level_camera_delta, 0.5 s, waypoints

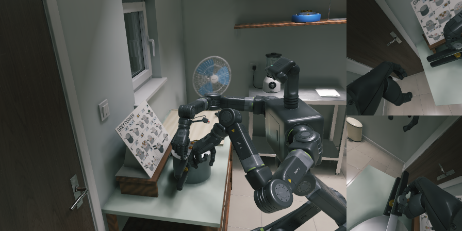R 2 711 1193, 0 100 1, -41 1 -91, 11, tips 14 28 124, 17 64 125, 6 43 68, -10 40 60, -21 40 54. L 77 607 956, 1 100 0, 100 0 4, 44, tips 15 -17 124, 24 -76 125, 6 -77 126, -10 -41 66, -21 -39 60. Base. Camera 911, -3 38 92, 100 7 0

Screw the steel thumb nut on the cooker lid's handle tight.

R499500500500610500489t502509498i500493498m500501495r500501496l500501497 L500500500500500500499t500500500i500500500m500501500r500500500l500500500 B500500500
